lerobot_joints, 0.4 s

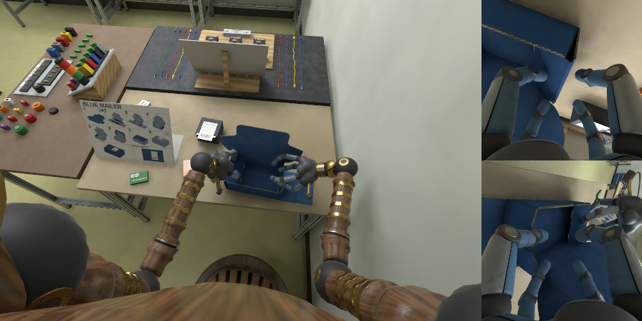R joints -18 5 30 83 54 -95 -58, 574 -82 112, 5 84 -54, 65 38 66, 74, tips 0 -47 179, 47 0 179, 0 47 179, -46 0 179. L joints -32 -11 22 107 10 -67 -22, 588 154 86, 46 -18 -87, -73 48 -49, 74, tips 0 47 179, 47 -2 179, 0 -47 179, -47 0 179. Torso joints 572. Base. Camera 99 11 1020, 49 8 -87, 16 -99 0
{"right_j1.pos": -17.8, "right_j2.pos": 4.8, "right_j3.pos": 29.6, "right_j4.pos": 83.0, "right_j5.pos": 54.5, "right_j6.pos": -95.3, "right_j7.pos": -58.1, "right_grip.pos": 38, "right_thumb_x.pos": 0.0, "right_thumb_y.pos": -47.0, "right_thumb_z.pos": 178.9, "right_index_x.pos": 46.8, "right_index_y.pos": 0.0, "right_index_z.pos": 178.8, "right_middle_x.pos": 0.1, "right_middle_y.pos": 47.0, "right_middle_z.pos": 179.1, "right_ring_x.pos": -46.5, "right_ring_y.pos": -0.1, "right_ring_z.pos": 178.9, "left_j1.pos": -31.7, "left_j2.pos": -11.0, "left_j3.pos": 21.9, "left_j4.pos": 107.0, "left_j5.pos": 10.1, "left_j6.pos": -67.3, "left_j7.pos": -22.2, "left_grip.pos": 38, "left_thumb_x.pos": 0.0, "left_thumb_y.pos": 46.9, "left_thumb_z.pos": 178.6, "left_index_x.pos": 47.3, "left_index_y.pos": -1.7, "left_index_z.pos": 179.2, "left_middle_x.pos": 0.2, "left_middle_y.pos": -47.0, "left_middle_z.pos": 178.5, "left_ring_x.pos": -46.9, "left_ring_y.pos": 0.0, "left_ring_z.pos": 179.2, "t1.pos": 572.1, "forward.pos": 0.0, "left.pos": 0.0, "turn_left.pos": 0.0}

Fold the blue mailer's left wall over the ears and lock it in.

{"right_j1.pos": -17.5, "right_j2.pos": 5.1, "right_j3.pos": 29.8, "right_j4.pos": 80.9, "right_j5.pos": 54.7, "right_j6.pos": -94.8, "right_j7.pos": -59.4, "right_grip.pos": 41, "right_thumb_x.pos": 0.0, "right_thumb_y.pos": -52.8, "right_thumb_z.pos": 180.0, "right_index_x.pos": 46.6, "right_index_y.pos": 0.0, "right_index_z.pos": 178.8, "right_middle_x.pos": 0.1, "right_middle_y.pos": 47.0, "right_middle_z.pos": 179.1, "right_ring_x.pos": -54.5, "right_ring_y.pos": -4.1, "right_ring_z.pos": 180.9, "left_j1.pos": -33.7, "left_j2.pos": -12.3, "left_j3.pos": 23.7, "left_j4.pos": 106.1, "left_j5.pos": 10.8, "left_j6.pos": -62.1, "left_j7.pos": -23.6, "left_grip.pos": 38, "left_thumb_x.pos": 0.0, "left_thumb_y.pos": 46.4, "left_thumb_z.pos": 178.8, "left_index_x.pos": 46.4, "left_index_y.pos": 2.5, "left_index_z.pos": 179.0, "left_middle_x.pos": 0.1, "left_middle_y.pos": -47.1, "left_middle_z.pos": 178.5, "left_ring_x.pos": -47.4, "left_ring_y.pos": -0.7, "left_ring_z.pos": 179.4, "t1.pos": 571.2, "forward.pos": 0.0, "left.pos": 0.0, "turn_left.pos": 0.0}
